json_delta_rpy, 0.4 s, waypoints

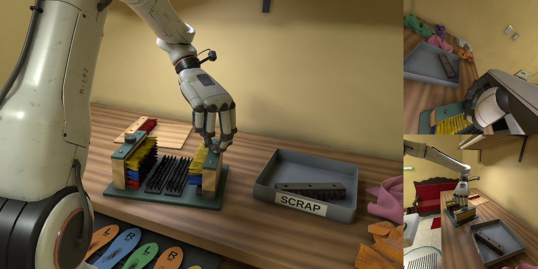R 573 -40 127, -1 -4 -100, -48 -88 3, 21, tips 21 45 176, 34 88 178, 8 86 177, -14 58 89, -30 57 80. Base. Camera -147 -295 461, 86 35 -38, 39 -92 4

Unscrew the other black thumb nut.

{"arm": {"position": {"x": -0.6, "y": 0.2, "z": 0.4}, "rotation": {"roll": 0.2, "pitch": -0.1, "yaw": 28.7}, "grip": 0.04, "thumb": {"thumb_x": 3.8, "thumb_y": 29.0, "thumb_z": -10.6}, "index": {"index_x": -2.7, "index_y": -16.0, "index_z": -5.0}, "middle": {"middle_x": -0.5, "middle_y": -14.2, "middle_z": -6.3}, "ring": {"ring_x": 0.1, "ring_y": 1.0, "ring_z": -5.5}, "little": {"little_x": 0.2, "little_y": 1.5, "little_z": -4.5}}}
